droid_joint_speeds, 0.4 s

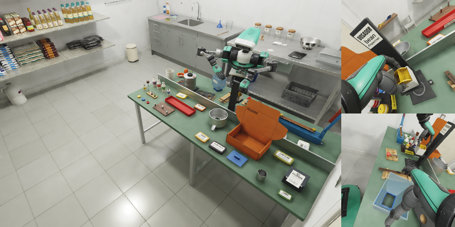R joints 120 68 -93 111 122 -66 -6, 463 -156 996, -24 18 -95, 61 79 0, 96, tips 15 -32 110, 21 125 111, 4 126 112, -13 126 109, -30 122 87. L joints 118 23 -95 54 92 -55 17, 752 106 1021, 10 -9 -99, -95 29 -12, 48, tips 16 -16 124, 24 -79 126, 6 -79 126, -10 -43 56, -22 -42 51. Torso joints 168. Base. Camera 2406 311 2076, -67 -38 -63, -47 88 -3

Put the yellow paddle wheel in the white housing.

[-0.09, 0.03, -0.02, 0.05, -0.05, 0.08, -0.04, 0.00, 0.000, 0.020, 0.015, 0.000, -0.018, 0.015, 0.000, -0.020, 0.017, 0.000, -0.021, 0.016, 0.004, -0.021, 0.020, 0.08, 0.03, 0.06, 0.02, 0.01, -0.12, -0.01, 0.41, 0.000, 0.009, 0.000, 0.000, -0.005, 0.000, 0.000, -0.005, 0.000, 0.000, 0.003, 0.005, 0.000, 0.000, 0.000, 0.000, 0.000, 0.000, 0.000]
